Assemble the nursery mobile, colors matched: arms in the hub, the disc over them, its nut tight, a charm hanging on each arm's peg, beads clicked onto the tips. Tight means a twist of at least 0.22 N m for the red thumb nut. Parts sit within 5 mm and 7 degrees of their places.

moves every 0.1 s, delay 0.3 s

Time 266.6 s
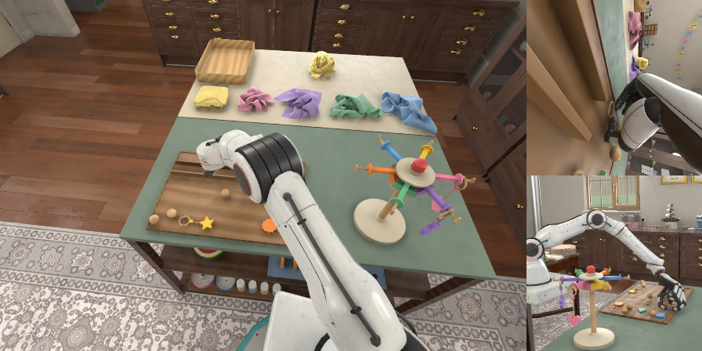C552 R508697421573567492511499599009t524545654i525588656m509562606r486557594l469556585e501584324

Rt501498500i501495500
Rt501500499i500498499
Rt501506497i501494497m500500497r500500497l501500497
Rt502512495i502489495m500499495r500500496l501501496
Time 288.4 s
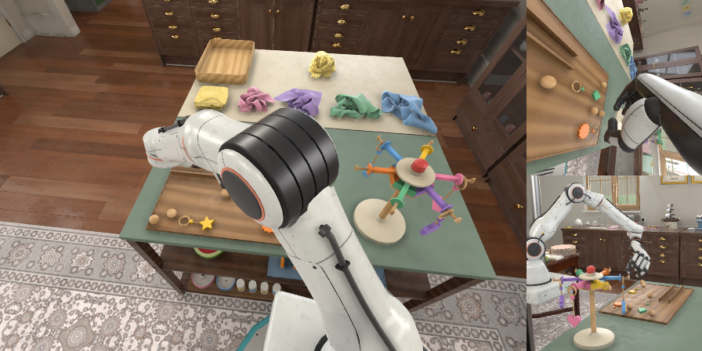C552 R488662368551581470552499585010t524544654i525589657m509561606r486557594l470556585e503551296

R446517478504488512500
R447519479504488513500
R451522480503488512500
R459524484502490510500
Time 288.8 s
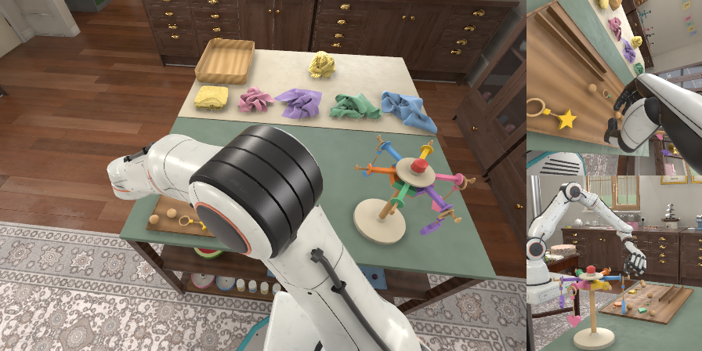C552 R463669360542590485536499593010t524544654i525589657m509561606r486557594l470556585e498550288

R469526489501492509500
R481523496500495507500
R493518500500497504500
R498510502
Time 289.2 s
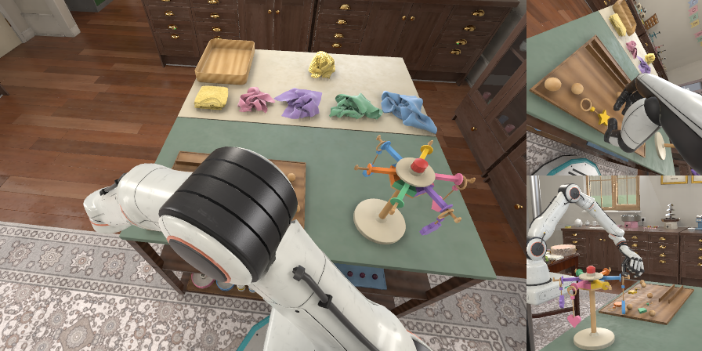C552 R442679353530595495520499598010t524544654i525589657m509561606r486557594l470556585e492552283

hold
hold
hold
hold
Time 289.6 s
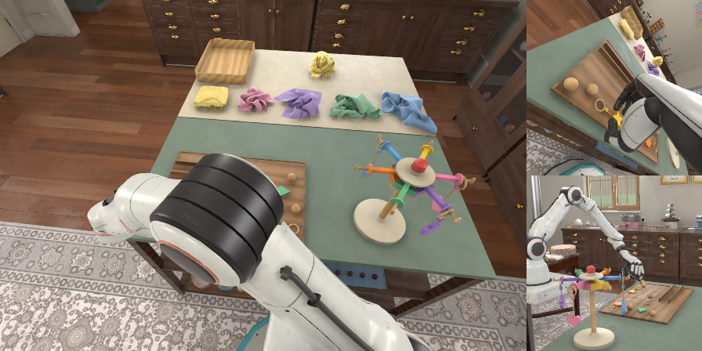C552 R438685352526596496516500599010t524544654i525589657m509561606r486557594l470556585e489554283

hold
hold
R501500501
hold
R500501501
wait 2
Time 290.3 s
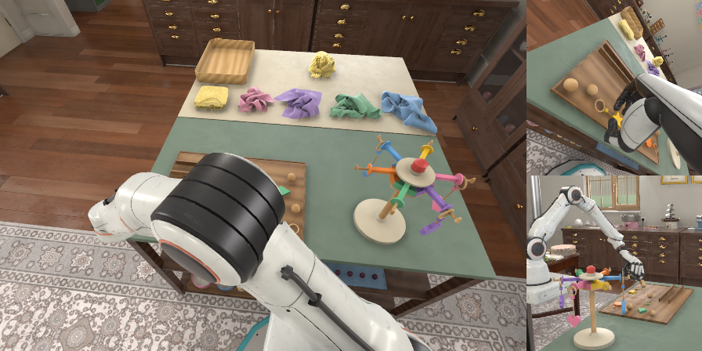C552 R438685353526596496516500599010t524544654i525589657m509561606r486557594l470556585e489554283

hold
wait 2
R499505503499500492500
R497509508498500484500
R495513510497499480500
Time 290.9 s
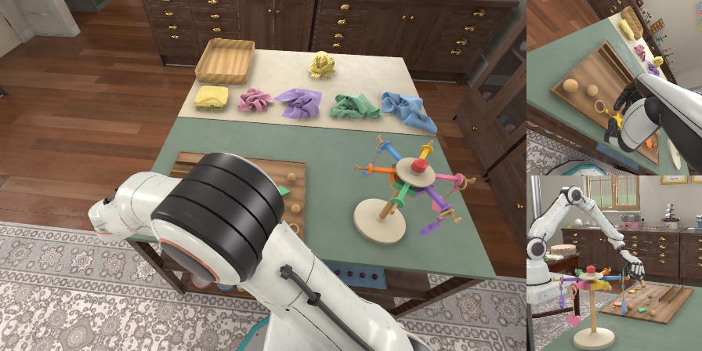C552 R438685353526596496516500599010t524544654i525589657m509561606r486557594l470556585e489554284

R496514510497499479500
R496514509497500479500
R497515508497500480500
R501517506498499483500
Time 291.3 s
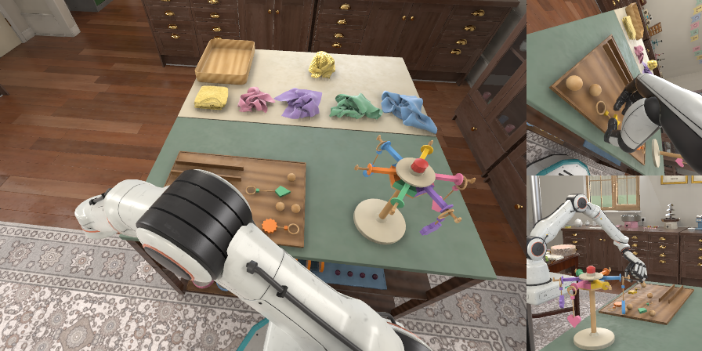C552 R438688356548588493515500599010t524544654i525589657m509561606r486557594l470556585e481565287

R507518505498499486500
R510516502499500492500
R511513500500500497500
R507506499
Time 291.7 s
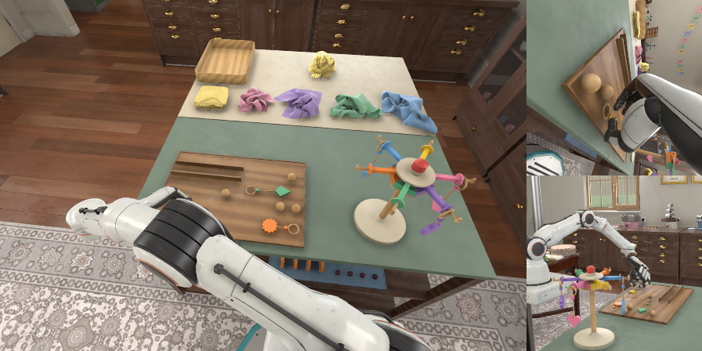C552 R439694360570571489515500599010t524544654i525589657m509561606r486557594l470556585e470587292

hold
R503504498t501499501
hold
Rt501504501i500498501
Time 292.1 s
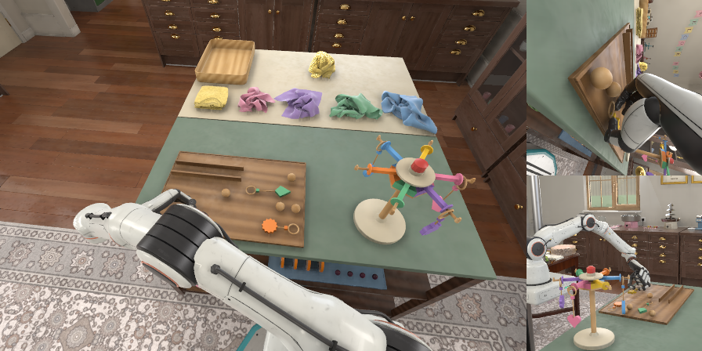C552 R441697360573567489515500599009t524545654i525588656m509561606r486557594l470556585e469592293

Ri500496501
Rt501504501
Rt501503500i501495500
Rt501503500i501495500
Ri501495500
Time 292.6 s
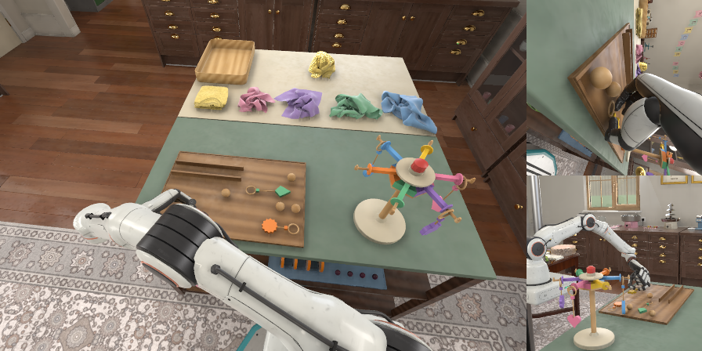C552 R441697360573568489515499599005t524548654i525587657m509561606r486557594l470556585e469592293

Rt500503500i500495500
Rt500503500i500495500
Rt501503500i501495500
Rt500499500i500499500
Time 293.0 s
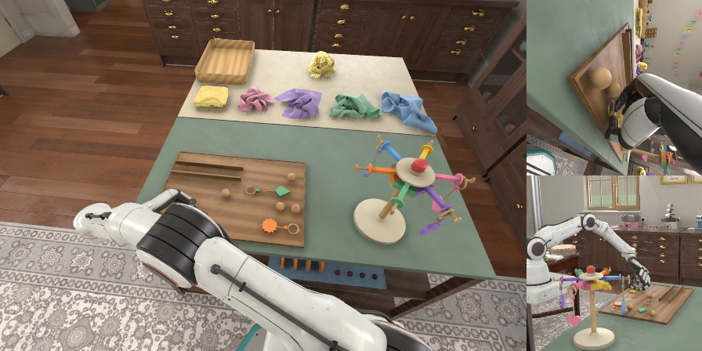C552 R441697361573568489515499599001t524550655i525584657m509561606r486557594l470556585e469592293

Rt501504497i501494497m500500498r500500498l500500498
Rt502510495i502489494m500499495r500500496l500500496
Rt502513494i503485493r500500496l501500496
Ri503487494m500500495r500500496l501501496
Rm500500495r500500496l501501496
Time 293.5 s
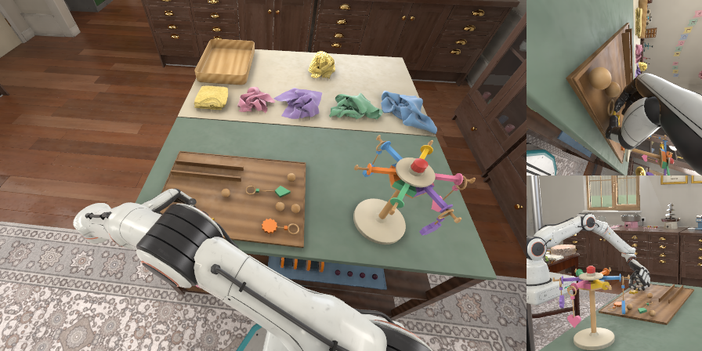C552 R441697361573568489515499599000t524552654i525583657m509561605r486557594l470556585e469592293

Ri502487494m500500495r500500496
R501505498m500500496r500501496l500501497
R501503498t502511495m500500496r500501496l500501497
R502496498m500500496r500501496l500501497
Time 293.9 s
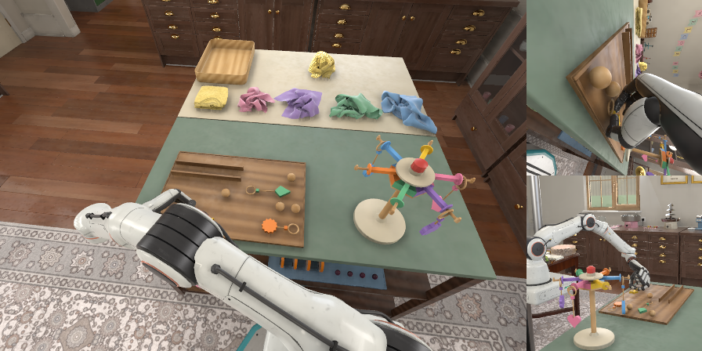C552 R442697360573568489515499599000t525554653i527582655m509561598r486557588l470557579e469592293

R502486498m500501497r499501496l500501497
R503472500499500500500t501510496i502488495m500501497
R507462503498500501500t500506498i501493497m500502498r499502498l500501498
R519461511493500504500t500504499i501494498m500502498
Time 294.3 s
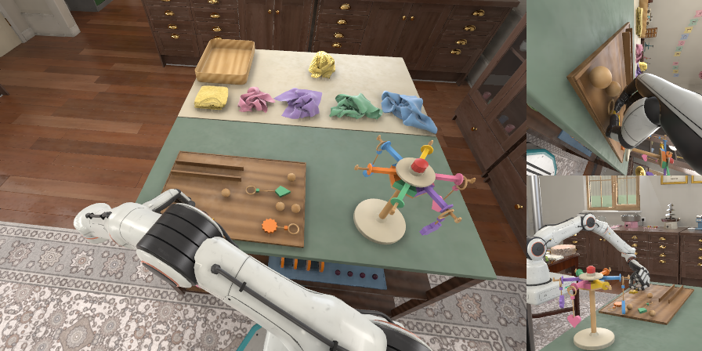C552 R442696360573567489515500599000t525554653i526581656m509561593r486558583l470558575e469591293

R532464519488501506500t501506497i501493496r500502499
R541471526486501507500t502508496i502491496r500502499
R544477528485500509500t502509495i502490495
R545481530484500510500t501511495i502489494
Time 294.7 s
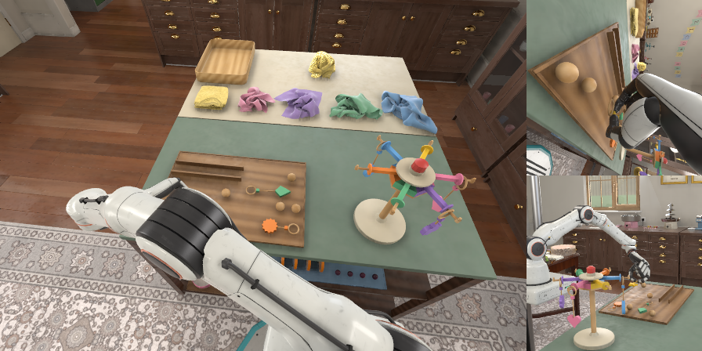C552 R446682362571569486515505599000t524553654i526581656m509563589r485560580l469559572e475578293

R545481532484499510500t501512494i502488493
R544482533485498511500i503487493
R544482533486497512500t502512494
R543481533486497512500
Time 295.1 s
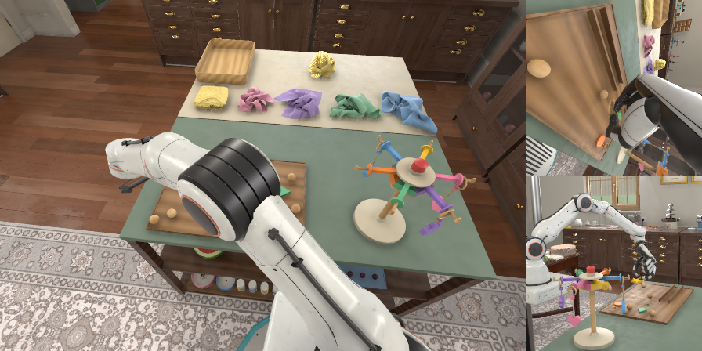C552 R464671373562572469513529595000t524554654i526581656m509564589r486561579l469559572e491563300

R543479533487496513500
R542479532489495514500
R543478531491494515500
R543477529492493517500
